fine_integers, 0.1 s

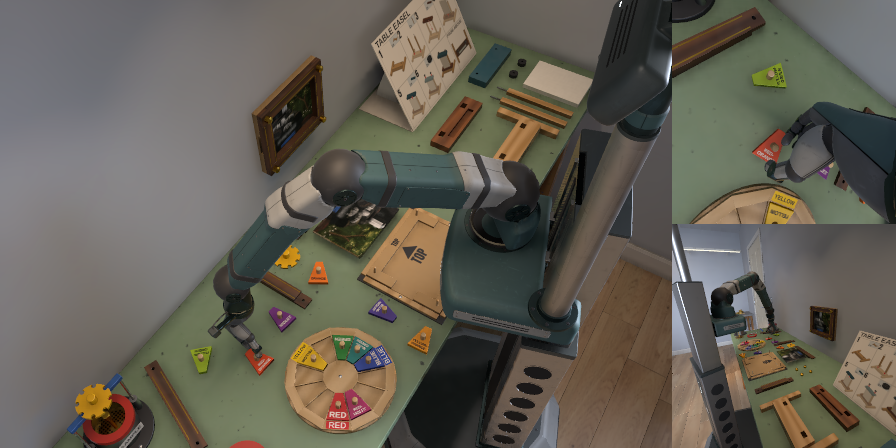R 534 270 57, -53 30 -80, 69 -40 -60, 14, tips 17 23 124, 18 60 108, 6 44 74. Base. Camera 127 846 1424, 19 -57 -80, -96 -27 -3
53385,26967,5682,-22033,-12815,4359,1390,1680,2268,12359,1816,5951,10827,625,4366,7410,0,0,0

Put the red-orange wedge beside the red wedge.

53304,26939,5543,-22044,-12832,4306,1425,1665,2282,12358,1809,5982,10833,618,4372,7407,8,0,-3
